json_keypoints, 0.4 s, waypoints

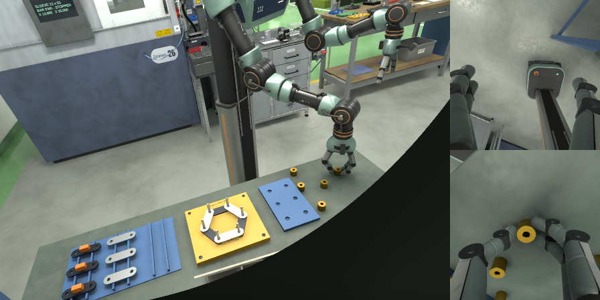R 503 -184 21, 0 0 -100, 88 47 0, 18, tips 0 -18 146, 12 17 148, -12 17 147. L 497 261 210, 0 0 -100, 0 -100 0, 126, tips 0 75 145, 12 -74 147, -12 -74 147. Base. Camera 738 -942 680, -59 56 -58, 75 65 -14
{"right": {"points": [503.0, -184.1, 141.3, 486.6, -193.0, 21.2, 519.8, -175.2, 21.3], "thumb": [0.0, -18.0, 146.2], "index": [11.5, 16.5, 147.6], "middle": [-11.5, 17.0, 147.3]}, "left": {"points": [497.6, 261.4, 329.7, 497.3, 188.3, 209.8, 497.3, 334.4, 209.7], "thumb": [0.0, 75.1, 145.4], "index": [11.5, -74.1, 146.5], "middle": [-11.5, -74.1, 146.5]}, "base": [0.0, 0.0, 0.000]}

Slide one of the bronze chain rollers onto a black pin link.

{"right": {"points": [502.9, -183.9, 144.5, 493.8, -188.9, 24.5, 512.2, -179.0, 24.5], "thumb": [0.0, -7.3, 141.0], "index": [11.5, 7.2, 143.2], "middle": [-11.5, 8.5, 143.4]}, "left": {"points": [497.4, 261.4, 329.8, 497.2, 188.3, 209.8, 497.2, 334.4, 209.7]}, "base": [0.0, -0.1, 0.000]}
